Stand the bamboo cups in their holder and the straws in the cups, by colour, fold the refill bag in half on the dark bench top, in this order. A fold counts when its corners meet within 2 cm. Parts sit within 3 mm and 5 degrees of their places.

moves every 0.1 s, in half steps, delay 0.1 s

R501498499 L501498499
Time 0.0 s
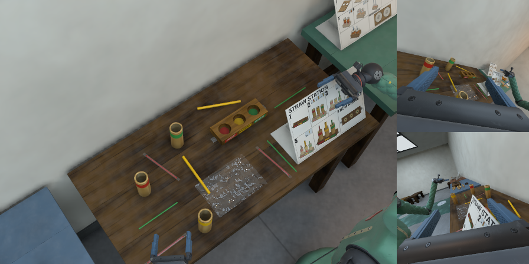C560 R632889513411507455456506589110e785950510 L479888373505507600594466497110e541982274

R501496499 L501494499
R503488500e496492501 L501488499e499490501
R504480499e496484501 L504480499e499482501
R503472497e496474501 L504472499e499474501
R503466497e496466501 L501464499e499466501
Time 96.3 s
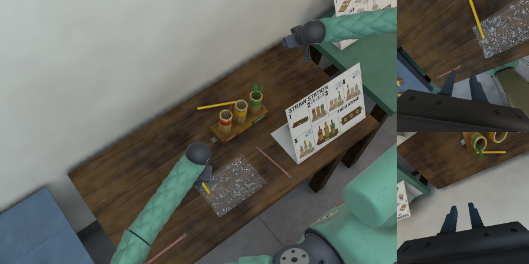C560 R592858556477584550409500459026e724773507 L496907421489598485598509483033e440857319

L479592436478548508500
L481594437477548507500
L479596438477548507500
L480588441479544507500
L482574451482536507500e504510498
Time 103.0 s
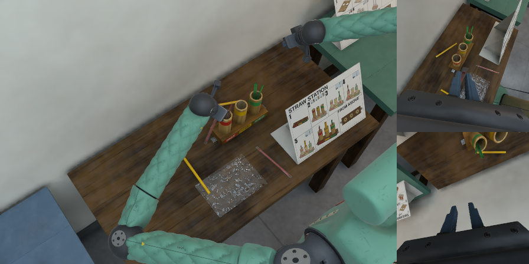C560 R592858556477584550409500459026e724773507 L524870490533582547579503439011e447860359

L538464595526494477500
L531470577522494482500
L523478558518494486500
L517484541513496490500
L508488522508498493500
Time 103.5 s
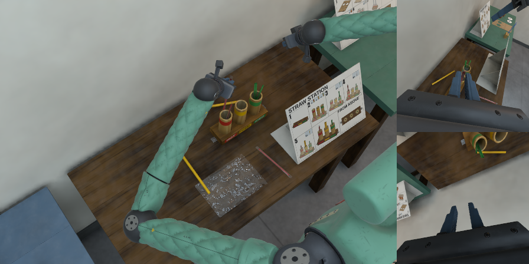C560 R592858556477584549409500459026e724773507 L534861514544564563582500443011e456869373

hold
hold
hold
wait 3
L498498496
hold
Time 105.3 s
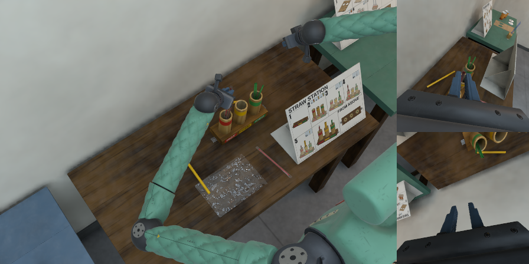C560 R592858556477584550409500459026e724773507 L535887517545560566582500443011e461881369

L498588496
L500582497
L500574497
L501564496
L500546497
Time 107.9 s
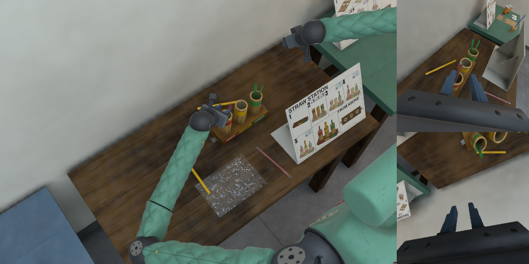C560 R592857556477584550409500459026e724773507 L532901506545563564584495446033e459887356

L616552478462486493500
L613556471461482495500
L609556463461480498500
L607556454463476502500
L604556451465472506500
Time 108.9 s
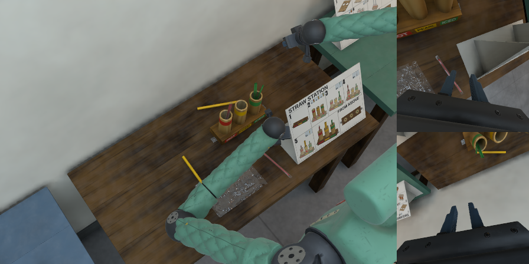C560 R593858556477584549409500459026e724773507 L589932486521593529597478503033e489906384

L550544435493454525500e553518533
L539540437500452526500e530490543
L527534442509454525500e516474551
L515528448514458521500e509468547
L508522453518462519500e506466548
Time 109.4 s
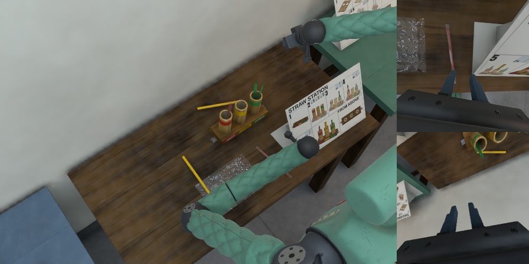C560 R592858556477584550409500459026e723772508 L602944470488595528590499544033e500909392

L503514464519468515500e506466545
L499510472517476511500e506472538
L499506479514482508500e506478528
L499502484508488506500e507484521
L500500490503492502500e506490512
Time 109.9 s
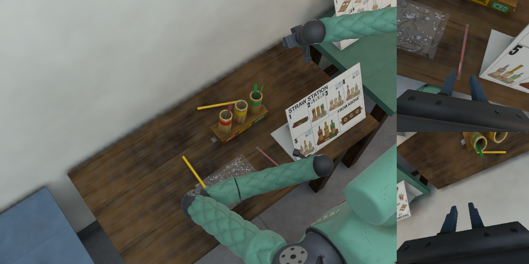C560 R592858556477584550409500459026e723773508 L603949461467587537574500567033e501901402

Le501496506
L500498497500500500500
hold
hold
hold
L491522505e491474518
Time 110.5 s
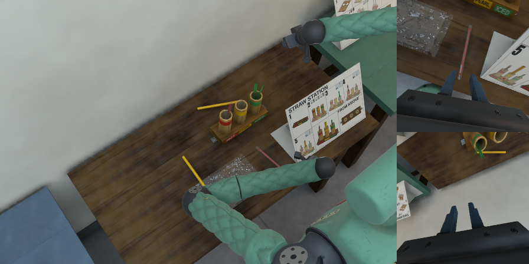C560 R592858556477584550409500459026e723773508 L603949460465586537572500569033e502900404

L483548512e486448537
L481558515e490438545
L486556512e497440546
L492544507e505450542
L496532502e507458536
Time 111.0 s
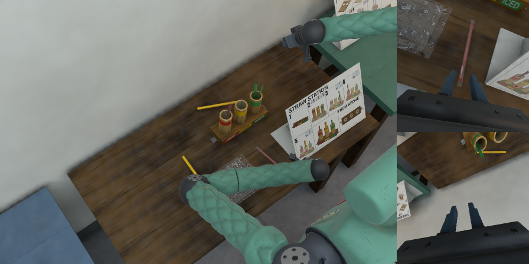C560 R592858557477584550409500459026e723773508 L599961463465586537572500569033e500889412

L498516496e507476521
hold
hold
L500496497
L500496497500500500468
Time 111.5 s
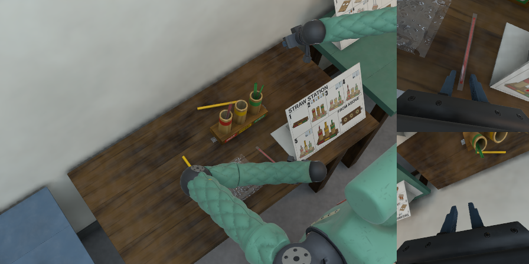C560 R592858556477584550409500459026e723772508 L599965464465586537572500569033e501883417

hold
L501498498
hold
hold
hold
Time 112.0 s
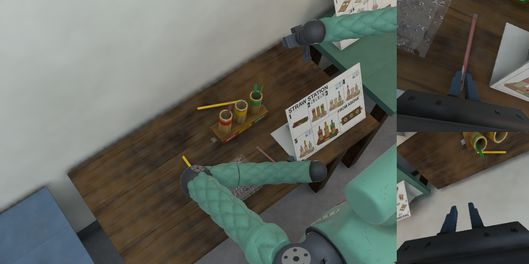C560 R592858556477584550409500459026e723772508 L599965464465586537572500569010e501883417

L500470497e498476516
L500440497e496436538
L498410499e492422539
L500390497e486432527
L500372497e484436521
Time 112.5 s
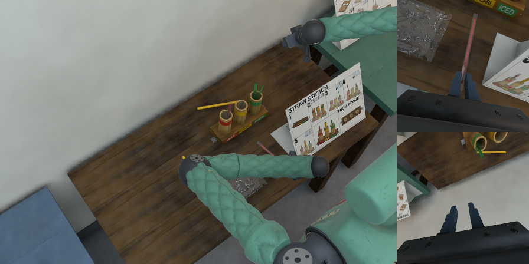C560 R592858557477584549409500459026e723772508 L599951464465586537572500569010e499873422

L500366497e482438517
L500366497e488440516
L498366499e489436517
L493362502499506504500e487422517
L488370506495514509500
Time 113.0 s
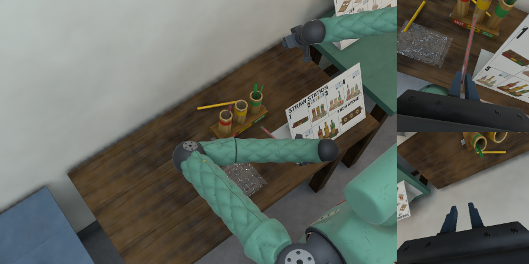C560 R592858556477584550409500459026e723773507 L599916464465586537573500569010e495855427

L478398516491528515500
L466430524487540523500
L460456529488548526500
L460468529488550526500
L461474528486548525500
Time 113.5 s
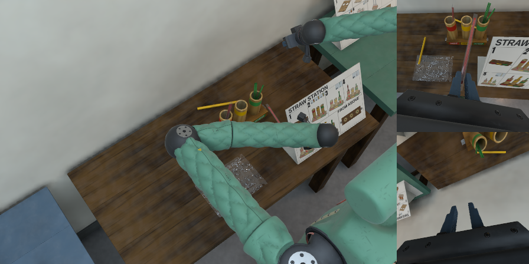C560 R592858556477584550409500459026e723773508 L591896470463583541589520540010e490831429

L462474526486546525500
L461474528486546525500e483420487
L462474529486548527500
L464474527486546527500
L461474528486546527500
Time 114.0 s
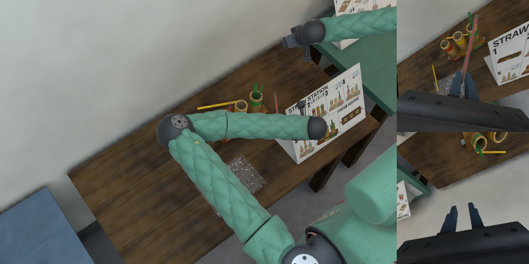C560 R592858556477584550409500459026e724772507 L581890478462580547589545496010e486809426

L461474528486546527500e482452478
L461474528486546527500e486460479
L462474526485544529500e489454481
L462474526485544529500e498446483
L464474527487544530500
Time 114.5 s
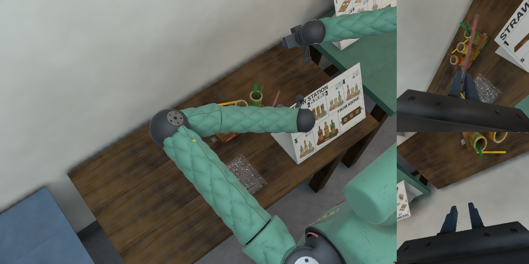C560 R592858556477584550409500459026e724773507 L570883487462577552564562455010e482794421

L464474527487544530500
L464472527486544532500
L461474528486544532500
L461474528487542533500e511442486
L459474527487542533500e514442485
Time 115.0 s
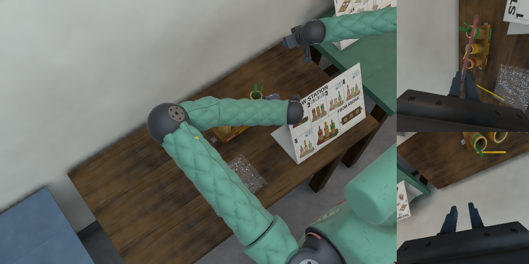C560 R592858556477584550409500459026e724773507 L560878495463573557521567428010e482777415

L462474526486542535500e513450487
L462474526486542535500e513456487
L464472527486540535500
L462474526486540535500
L462474526485540536500
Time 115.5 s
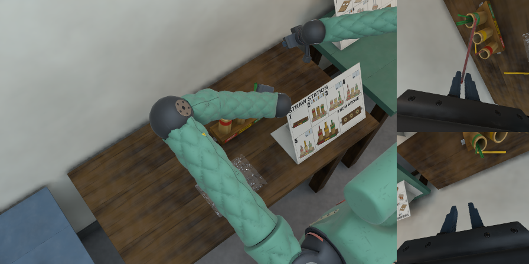C560 R592858556477584550409500459026e724773507 L550871503463569562471555422010e486761410

L461474528486538537500
L462474526487538536500e530458498
L462474526487538536500e526462495
L464472527486538537500e501492493
L464476523487536536500e476520492
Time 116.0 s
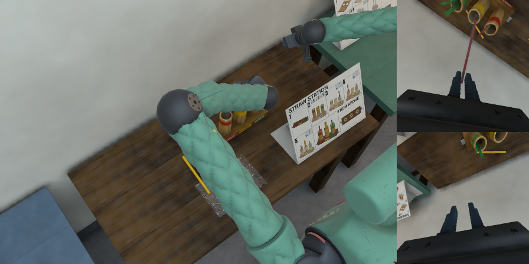C560 R592858556477584550409500459026e724773507 L540865511463565567430528435010e492747406

L467478520490532530500e481514495
L471480518492528527500e484514498
L479484514494522521500e482522501
L485488509495516516500e488520503
hold
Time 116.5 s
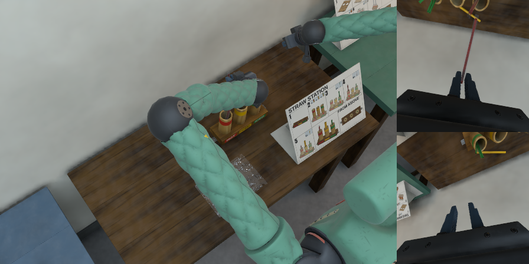C560 R592858556477584550409500459026e724773507 L532861517465562570411503454010e486749402

hold
L500496497500500500500
hold
L498498496
hold
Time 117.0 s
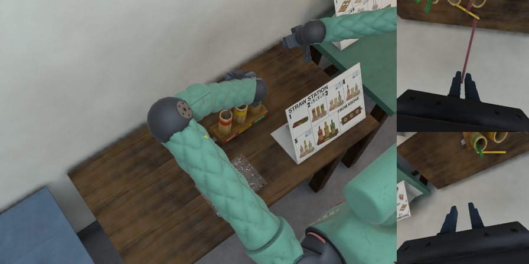C560 R593858556477584550409500459026e724773507 L532860518465562571410500456010e485749401

hold
hold
L499498494
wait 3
L500522497
L500550497
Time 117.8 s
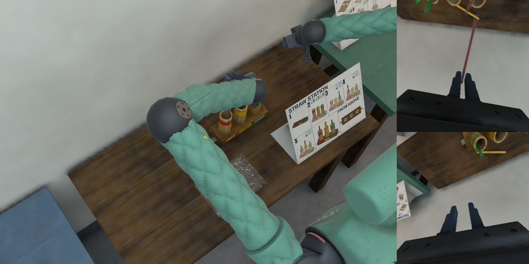C560 R592858556477584550409500459026e724773507 L532860517466562571410500456010e485749401

L500574497e466598537
L500584497e462612536
L498588496e481596538
L501588496502502501500e497580540
L502586494e502576540
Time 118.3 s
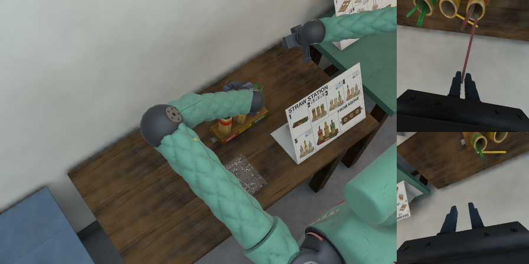C560 R592858557478584549409500459026e724773507 L531880518465562570410500456010e479768408

L502584494
L501584496
L500584497
L498578496
L498566496e509558525
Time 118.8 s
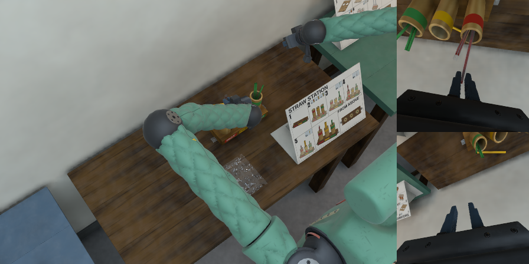C560 R593858556477584550409500459026e724773507 L532903517465562571410500456010e478786415

L500548497e508546519
L501530498e497550508
L502516494e492542501
L499502494e496524502
hold
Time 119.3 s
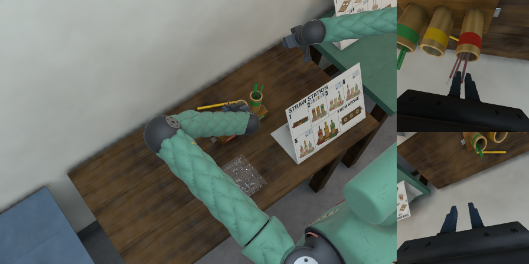C560 R592858556477584549409500459026e724773507 L532916517465562571410500456010e477798417

hold
L500498497500500500522
hold
hold
L500498497
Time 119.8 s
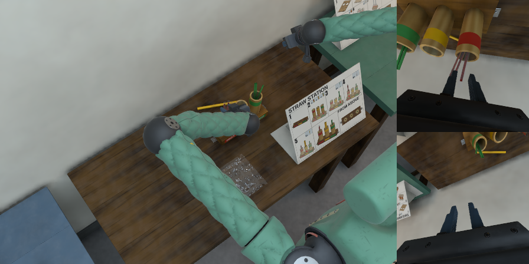C560 R592858556477584550409500459026e724773507 L532916517466562571410500456032e477798417

hold
hold
hold
hold
R492516497493508502497e475520519 L511476476
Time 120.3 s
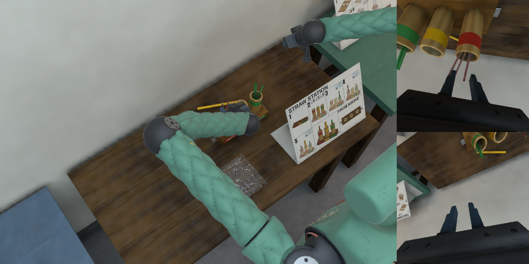C560 R592858556477584550409500459026e724773507 L532916517466562571410500456032e477798417

R484536498485520503500e463540532 L521450453
R477556500476530504500e453558542 L523422442501498498500
R472566501471536508500e449570544 L515406441501494496500
R469572501470538510500e445568541 L486420446504482485500
R469576501467540510500 L458440450511468473500
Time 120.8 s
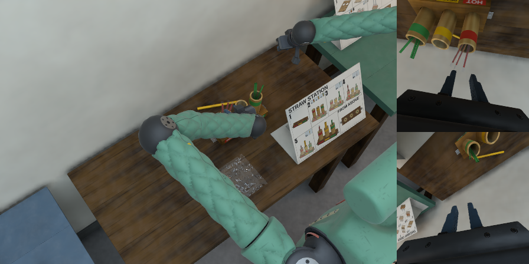C560 R588869557483590539403491479023e717783514 L536902507465562571411502455032e474788412

R467576500465542509500 L437460454514460465500
R463574499468542508500 L431470455514460465500
R464572500468540508500 L433472459514460465500
R469574501467540510500e439544524 L437472457514460465500e450530431
R469574501467542510500 L439474458513458467500
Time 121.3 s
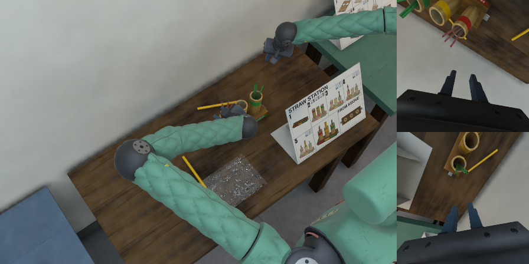C560 R579890558487598516403484520023e704795521 L521891495461565565435531430032e458791391

R467568500468540508500 L439472461514460468500
R466572501468540508500 L436474458516460467500
R463572502468542508500 L433474456514460465500e460528418
R462572501467542510500 L435476457513460467500e468524427
R462572501467540510500 L436472458514460465500e470524424
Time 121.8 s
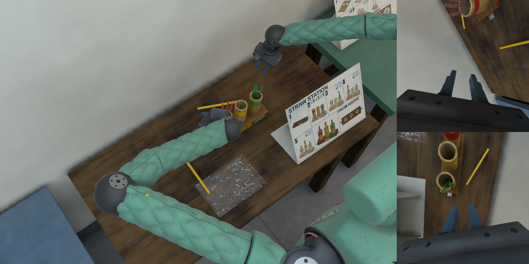C560 R570910559481598492420490559023e692807525 L505885484459570559478555419032e445797369

R465570503470540510500 L439474458514460465500
R463570502470540510500 L439474458513460467500
R464568505467542510500e450578502 L438474459513460467500
R462570503467542510500 L438474459514458465500
R462566503470538510500 L436474458514458465500e485518425
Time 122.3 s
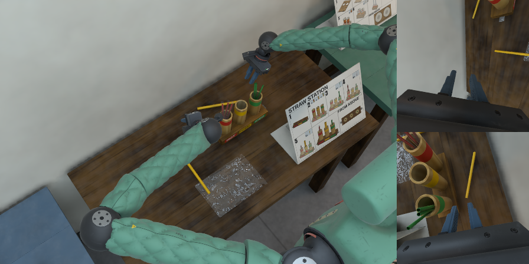C560 R559930560466590472449507586023e683825527 L488878474461576553526564428032e438802346

R468560503474536508500 L438474459514460465500e489512429
R472550504477532507500 L438472459514460465500
R478540503481524505500 L441474459513460467500
R483528502486518505500 L441472459513460467500
R489520501492514504500 L441472459514460465500
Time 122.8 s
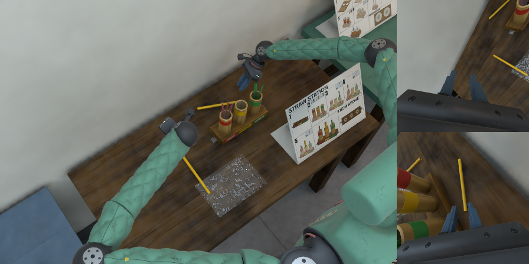C560 R551946562451580464475527593023e676841526 L471872463467581549569556454032e435806323

R497508500496508502500 L439472461514460465500e501512443
R500500497 L439472461513460467500e504508450
L439472461513460467500e503510447
L441474462514460465500e505512451
L444474464514460468500e506504456
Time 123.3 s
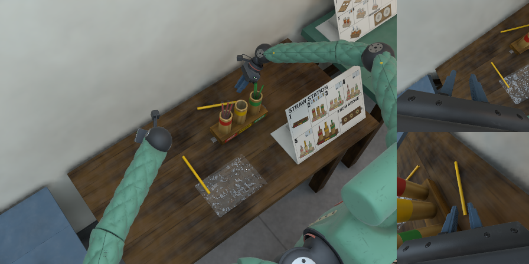C560 R549949562448577464481531593023e675845525 L455865453475584548594533492032e436809303

L446476466513462470500e507508462
L454474472511468473500
L466480476507474478500
L473484482508480483500
L480488487506486489500
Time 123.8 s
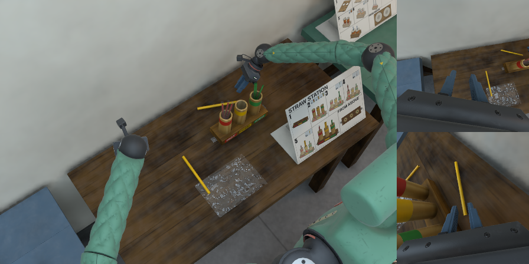C560 R549949562448577464481531593023e675845525 L441859445482584551597506525032e438811290

L492492491502492494500
L501494496
hold
hold
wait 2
R504496501 L506496502
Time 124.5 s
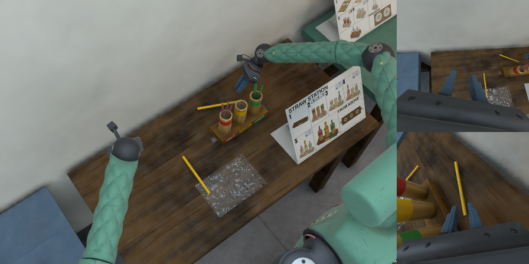C560 R549949562448577464481531593023e675845525 L438858443483584552595500532032e439811287

L508496503
hold
hold
hold
R501520486
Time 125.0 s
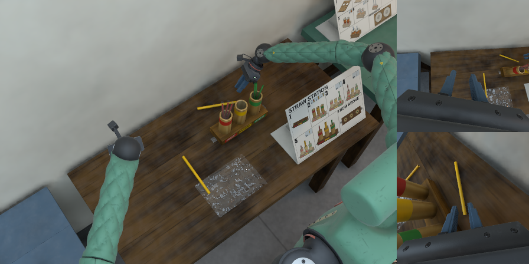C560 R549949562448577464481531593023e675845525 L438858443483584552595500531032e439811288

R498542473500502500500e469532494
R493556469e465540490
R490552477e460542489
R495546481e465542490
R500530487e473532492
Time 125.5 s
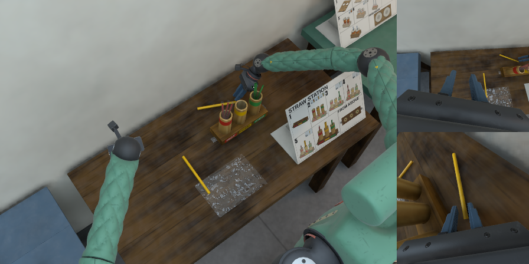C560 R547961557448577464482531593023e672851524 L438858443483584552595500531032e439811288

R504512495e479522494
R502502497e481516495
Re480514497
hold
R501500498500500500476
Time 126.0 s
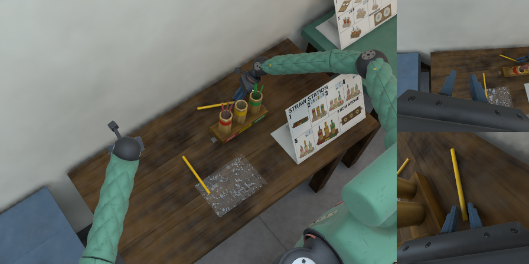C560 R547964556447577465482530594023e671853523 L438858443483584552595500531032e439811288

hold
hold
hold
hold
hold
R504472498
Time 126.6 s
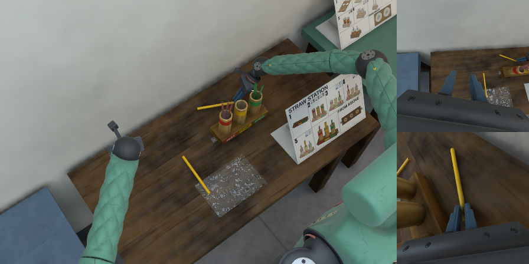C560 R547964556448577465482530593010e671853523 L438858443483584552595500531032e439811288

R504442498
R502408501
R503390500e513444510
R503370500e514434511
R503364500e513432510
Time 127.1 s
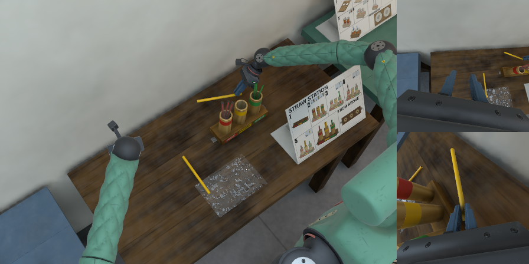C560 R547944556447578465482530594010e676843525 L438858443483584552595500531032e439811288

R501366498e509438507
R503364500497500500500e512440504
R502364497494504498500e512440501
R502368494489512494500e506440502 Le495500519
R504398485480524490500
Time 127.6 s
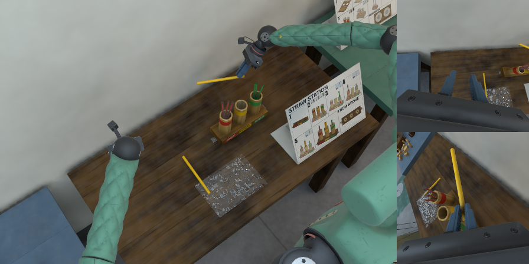C560 R547908555447577465485533593010e685822527 L438858443483584552595500531032e439810288

R506434479471534485500
R503460477467540484500
R502476478466540481500
R503482480468540483500e483484502
R503482477468540483500e483482502
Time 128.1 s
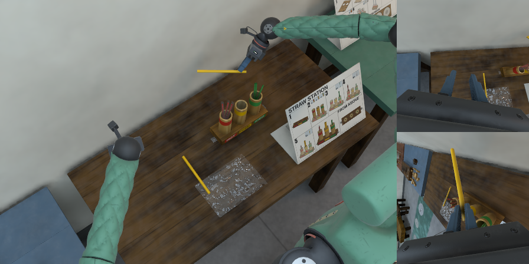C560 R547895550446575461521556580010e689812526 L438858443483584552595500531032e439811288

R504480475468540483500e487478500
R504480475468540483500
R504480478468540483500
R503480480466540481500
R503482480466540481500
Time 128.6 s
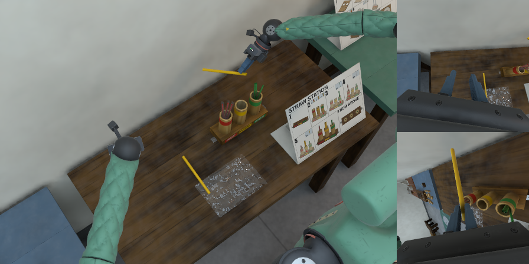C560 R547890544443572460556569546010e690804525 L438858443483584552595500531032e439811288

R504482478468540483500
R503480477468542483500
R503480477468540483500
R503480477465540483500
R503480480468540483500e494496501
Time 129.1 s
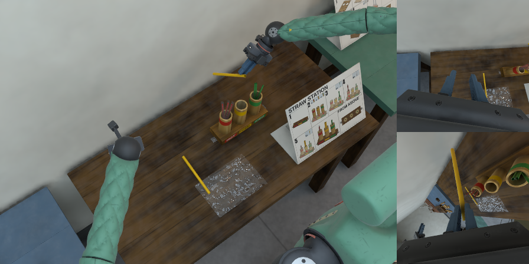C560 R547886539440570460576565499010e692797524 L438858443483584552595500531032e439811288

R503482480468540483500
R504482478468540483500e496492499
R504482478468540483500e497498500
R506482479466542481500e500500500
R503480480466542481500e497498500
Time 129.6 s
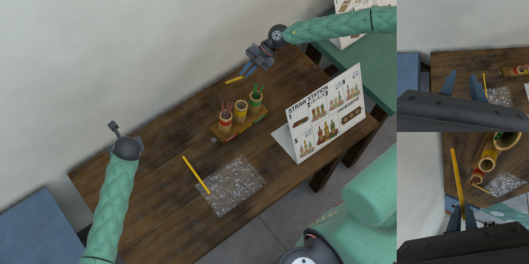C560 R548882533437568463576545453010e694792523 L438858443483584552595500531032e439811288

R503482480466540481500e497500500
R503482480468540483500e494498501
R505482481469538484500e497498500
R503484482473532486500e496502502
R504488485477528487500e496504502
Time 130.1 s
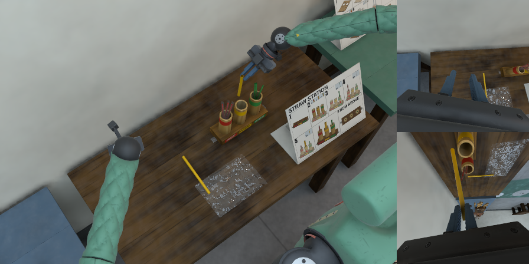C560 R548878528435568466557514419010e698789521 L438858443483584552595500531032e439811288

R504490488482522491500e495510504
R503490490486516495500e492508504
R504492495492510497500e489506504
hold
hold
